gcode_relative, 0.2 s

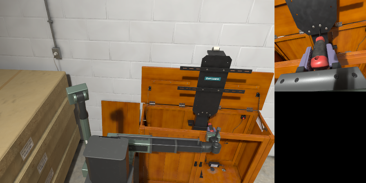R 262 -710 947, 100 0 -1, 0 -100 0, 33. Base. Camera -987 -273 2097, 83 10 -55, 12 -99 0

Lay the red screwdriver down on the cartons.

G91 G1 X0.0 Y0.0 Z1.8 A0.0 B0.0 C0.0 S22.8
